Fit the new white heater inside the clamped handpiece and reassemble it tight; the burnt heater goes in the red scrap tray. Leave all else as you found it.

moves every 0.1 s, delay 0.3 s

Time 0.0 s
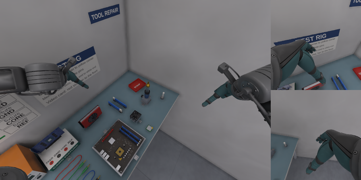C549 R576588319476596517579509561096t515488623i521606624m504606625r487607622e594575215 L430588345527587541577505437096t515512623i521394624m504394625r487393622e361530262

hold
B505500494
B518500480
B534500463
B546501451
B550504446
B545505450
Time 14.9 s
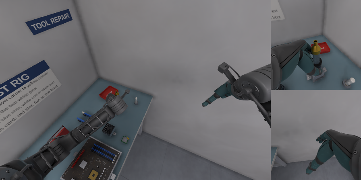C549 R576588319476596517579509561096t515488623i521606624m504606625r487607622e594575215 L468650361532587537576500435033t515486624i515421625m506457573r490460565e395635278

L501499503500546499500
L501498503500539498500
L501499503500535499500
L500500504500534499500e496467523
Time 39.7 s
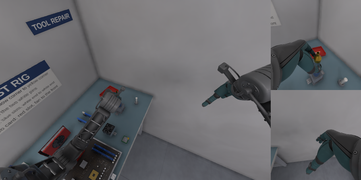C549 R576588319476596517579509561096t515488623i521606624m504606625r487607622e594575215 L468638361536583542576500435016t515475624i515432625m506457574r490459565e413645269

Lt500495500i500507500
Lt500495500i501507500
Lt501498500i501504499
Lt501494498i501508497m500500498r500500499
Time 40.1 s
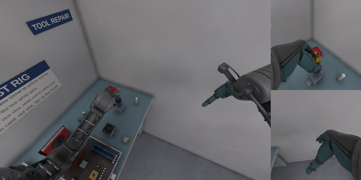C549 R576588319476596517579509561096t515488623i521606624m504606625r487607622e594575215 L468637361541583539568500427012t515473624i515436626m506457574r490459566e409644268

Lt501490497i502511496m500500497r500500497
Lt501488496i502511496
Lt501487496i502512496m500500497r500500497
L500499500t501487497m500500497r500500497
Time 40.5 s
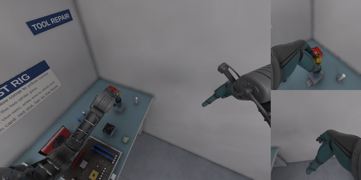C549 R576588319476596517579509561096t515488623i521606624m504606625r487607622e594575215 L468637361541582539568500427010t515472625i516439626m506457574r490459566e410644268

L500497500m500500497
L500495500t501488497m500500497r500500497
L500494500
L500496500m500500497r500499497
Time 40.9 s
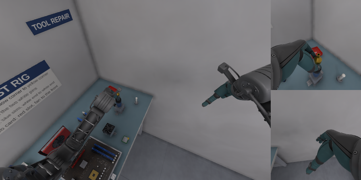C549 R576588319476596517579509561096t515488623i521606624m504606625r487607622e594575215 L468637361541583539568500427009t515471624i516439626m507456570r490459562e410644268

L500498500
Lm500500497r500499498
hold
Lt502487497m500499498r500499498
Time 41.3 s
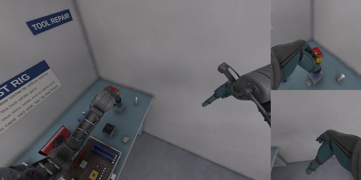C549 R576588319476596517579509561096t515488623i521606624m504606625r487607622e594575215 L468635361541582539568500427009t515471624i516439625m507456567r490459559e410644269

L500495500
L500488500
L500479500
L500471500e506494518
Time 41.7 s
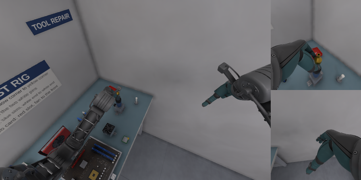C549 R576588319476596517579509561096t515488623i521606624m504606625r487607622e594575215 L468635361541583539568500427009t515471624i516439625m507456564r490458556e410644269

L500467501e507492521
L499466501e509491522
L496468501500499500500e508491521
L490471503500498500500
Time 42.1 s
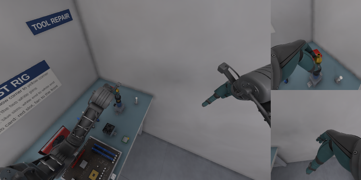C549 R576588319476596517579509561096t515488623i521606624m504606625r487607622e594575215 L468625361541582539568500427009t515471624i516439625m507455564r490457556e413642276

L481482506500497500500
L474497509500497500500
L468515510500496500500
L465529511500496500500
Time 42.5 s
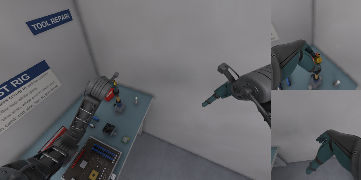C549 R576588319476596517579509561096t515488623i521606624m504606625r487607622e594575215 L466613362541582539569500428009t515471624i516439625m507455564r490457556e415639282

L465538512500496500500e477509470
L467542511500496500500e479507469
L468543511500497501500e483506469
L470545510500497500500e487505471
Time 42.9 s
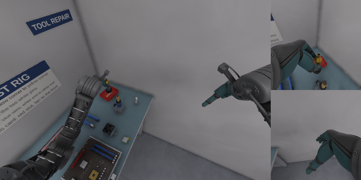C549 R576588319476596517579509561096t515488623i521606624m504606625r487607622e594575215 L453618366539582541573500432009t515471624i516439625m507455564r490457556e410641277

L471545510501497500500e489504474
L472545510501497500500e491503477
L476543508e494502482
L481539506500498500500e497502486
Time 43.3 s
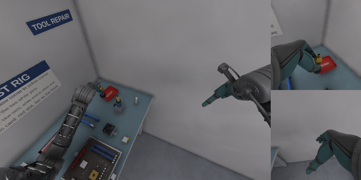C549 R576588319476596517579509561096t515488623i521606624m504606625r487607622e594576215 L438639372537582543577499436009t515471624i516439625m507455564r490457556e401644262

L488533504e499502490
L494527502e501501492
L498520501e502501494
L500513500e502501497
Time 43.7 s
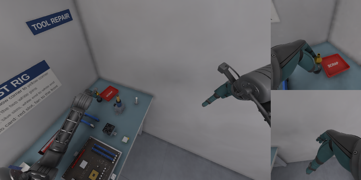C549 R576588319476596517579509561096t515488623i521606624m504606625r487607622e594575215 L429655375536582544578500438009t515471624i516439625m507455564r490457556e399644256

L500507500
hold
hold
Lt501488497i502511497m500500499
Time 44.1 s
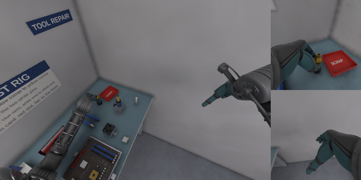C549 R576588319476596517579509561096t515488623i521606624m504606625r487607622e594575215 L427664375535582545579500438009t515471624i516439625m507455564r490457556e400645253

Lt501494499i501505499
Lt500501500i499500500m500500501
Lt500503500i499498500m500500501
Lt500505500i500496500
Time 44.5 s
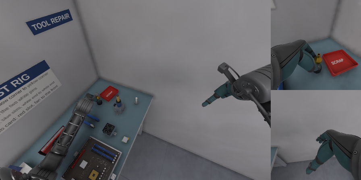C549 R576588319476596517579509561096t515488623i521606624m504606625r487607622e594575215 L427665375535582545579500438009t515471624i516439626m507455563r490457556e400645253

Lt500509499i500489499m500500502r500501503
Lt500506500m500499504r500501505
Lt500503500i500493500m500501507r500501506
Li500498500m499501507r500501506
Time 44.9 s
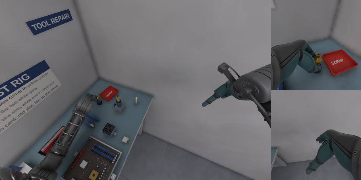C549 R576588319476596517579509561096t515488623i521606624m504606625r487607622e594575215 L427665375535582545579500438017t515476625i515434626m507455564r490458556e400645253

Lm499501506r500501505
Lr500501504
L497498496m500500502
L492494489t500498500
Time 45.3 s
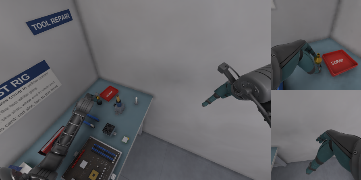C549 R576588319476596517579509561096t515488623i521606624m504606625r487607622e594575215 L427665375535582545579500438023t515480624i515427625m506456572r490459564e400645253

L490491479t500497500i500502500
L491488470500501500500t500494499i500506499m500500498r500500498
L501485465500503501500t500498500i500502500m501500500r499500500e488496472
L513482466500504501500t500494499i500505499m500500498r500500498e492496477
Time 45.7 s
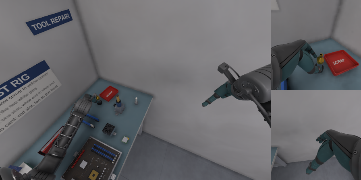C549 R576588319476596517579509561096t515488623i521606624m504606625r487607622e594575215 L425663372535582545579500438022t515479624i515427625m506456574r490460566e398645251

L527478473499504500500t500499500i500501500m500500501r500500501e500500489
L538475482499504499500t500496499i500504499m500500499r500500499e507503503
L543474490500505500500t500503501i500499501m500500502r500500502e511505516
L545474496500505500500r500500501e515506525
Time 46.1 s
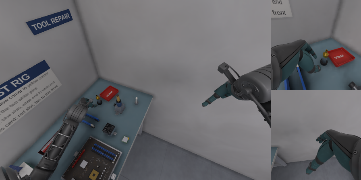C549 R576588319476596517579509561096t515488623i521606624m504606625r487607622e594575215 L429655356537583543576500434014t515473624i516432625m506457573r490460565e395644239

L545474501500504500500e519506532
L545474504500504500500
L540479507
L532486508500502500500
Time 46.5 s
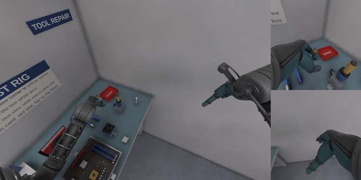C549 R576588319476596517579509561096t515488623i521606624m504606625r487607622e594575215 L446645354539583540572500430017t515475625i516430626m506457574r490460566e399645245

L525495509499502499500
L519501510t500497500i500502500
L514505510500501500500t500493500i500506500
L511506510
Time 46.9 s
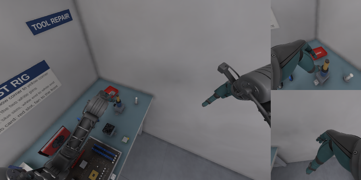C549 R576588319476596517579508561096t515488623i521606624m504606625r487607622e594575215 L462637356540583539569501428017t515476625i516430626m506457574r490460566e409647259

L507505507t500494500i500506500e502499506
L503502504t500495500i500506500
Lt500495500i500506500
Lt500497499i500504499
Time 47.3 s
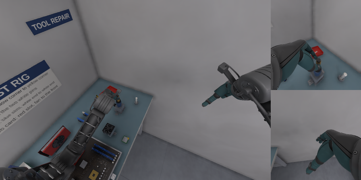C549 R576588319476596517579509561096t515488623i521606624m504606625r487607622e594575215 L468639361541583538568500427008t515469625i516436626m506457574r490460566e414647264

Lt500493497i501506497m500500497r500500498
Lr500500497
Lt500491498i501508498m500500497
Lm500500497r500500497
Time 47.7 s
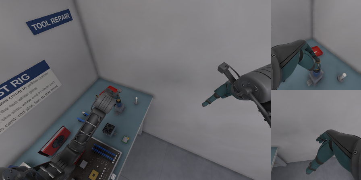C549 R576588319476596517579509561096t515488623i521606624m504606625r487607622e594575215 L468639361541583538568500427006t515468625i515438626m506456574r490460566e414646264

hold
L500495500m500500497r500500497
L500488500
L500480500m500500497r500499498
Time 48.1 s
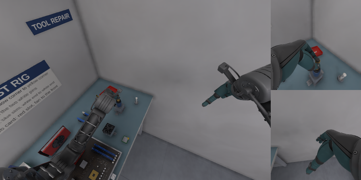C549 R576588319476596517579509561096t515488623i521606624m504606625r487607622e594575215 L468639361541583538568500427005t515467625i515439626m507456570r490460562e414647264

L500473500
L500468500
L500467500e507493521
L493471498500499500500e502493517
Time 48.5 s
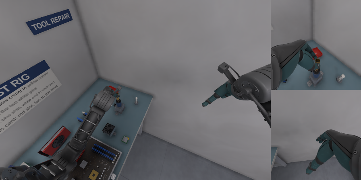C549 R576588319476596517579509561096t515488623i521606624m504606625r487607622e594575215 L468633361541583538568500427005t515467625i515439626m507456567r490459559e415646267

L483477494500498500500
L475489491500498500500
L469502490500497500500
L469519490500497500500
